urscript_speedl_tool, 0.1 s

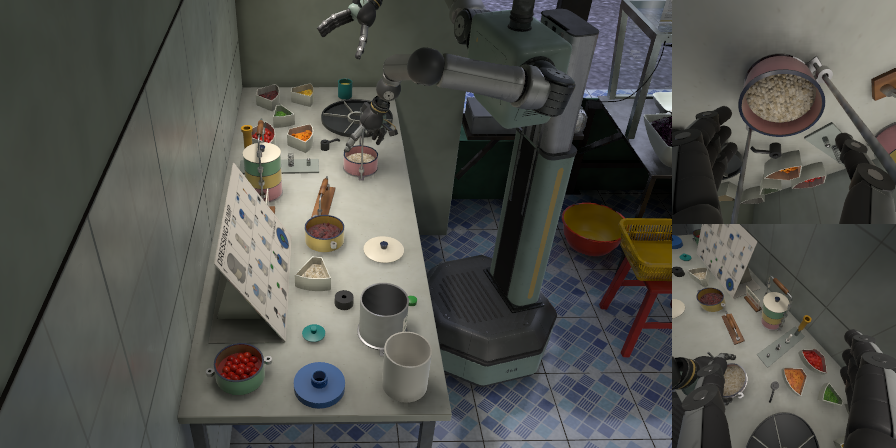R 22 871 2050, -61 64 -47, -76 -30 58, 126, tips 0 -75 145, 23 74 147, 0 74 147, -23 74 147. L 94 1183 1959, -32 93 18, -68 -10 -72, 118, tips 0 69 145, 23 -65 147, 0 -67 146, -23 -62 147. Base. Camera 2086, 0 62 79, 100 -1 0

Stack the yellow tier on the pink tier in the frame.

speedl(in_tool([0.000, 0.000, 0.000, 0.00, 0.00, 0.00]), a=5) # right
rq_move(0) # right
set_thumb([0.000, 0.000, 0.000]) # right
set_index([0.000, 0.000, 0.000]) # right
set_middle([0.000, 0.000, 0.000]) # right
set_ring([0.000, 0.000, 0.000]) # right
speedl(in_tool([-0.085, 0.022, -0.215, 0.00, 0.00, 0.00]), a=5) # left
rq_move(0) # left
set_thumb([0.000, 0.014, 0.000]) # left
set_index([0.000, -0.020, 0.000]) # left
set_middle([0.000, -0.014, 0.005]) # left
set_ring([0.000, -0.018, 0.000]) # left
set_base([0.000, 0.000, 0.00])
